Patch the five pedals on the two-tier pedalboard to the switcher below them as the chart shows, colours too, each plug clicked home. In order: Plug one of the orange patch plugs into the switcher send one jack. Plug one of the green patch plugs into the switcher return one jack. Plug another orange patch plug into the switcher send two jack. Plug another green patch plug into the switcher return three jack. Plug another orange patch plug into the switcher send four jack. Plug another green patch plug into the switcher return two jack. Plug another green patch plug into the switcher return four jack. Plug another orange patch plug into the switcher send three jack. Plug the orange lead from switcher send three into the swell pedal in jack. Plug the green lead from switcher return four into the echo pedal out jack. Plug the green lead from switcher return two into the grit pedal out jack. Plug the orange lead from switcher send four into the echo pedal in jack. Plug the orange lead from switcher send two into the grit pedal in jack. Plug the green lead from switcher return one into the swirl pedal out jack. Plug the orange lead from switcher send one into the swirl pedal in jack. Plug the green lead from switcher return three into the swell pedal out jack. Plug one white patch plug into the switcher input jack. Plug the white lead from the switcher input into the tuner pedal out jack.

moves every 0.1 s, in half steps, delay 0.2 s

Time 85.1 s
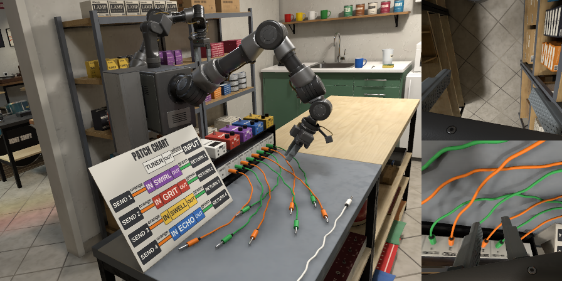C518 R565622540447584511495510401028e555514562 L486547769500600500440500580110e427484746

R538506394502444498500
R529508398500442498500
R521510406499440496500
R516512411498440491500
R508516418498436489500
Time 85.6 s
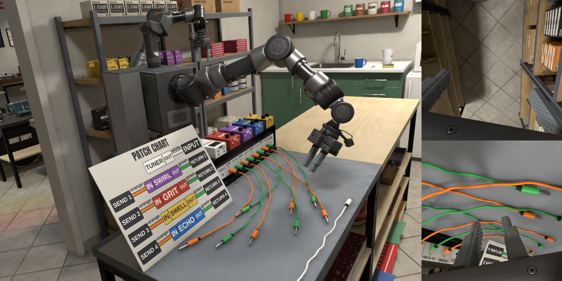C518 R575623514448584487543512410028e562528566 L486547769500600500440500580110e427484746

R504518421497434487500e504502509
R499522424499434485500e494488492
R498526426499434485500e484482470
R495532431501434488500e480486454
R495534439503436488500e472486440
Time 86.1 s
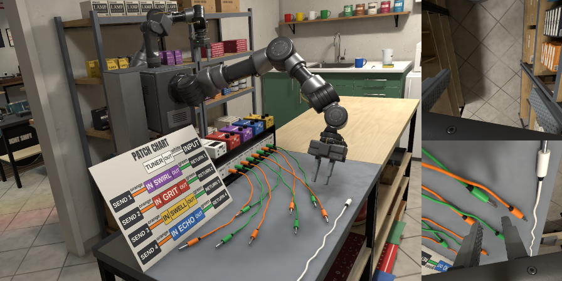C518 R577628494472589463585505448028e562528565 L486547769500600500440500580110e427484746

R495532458502446490500e473488447
R497526477501458494500e479492458
R498514491501476496500
hold
hold
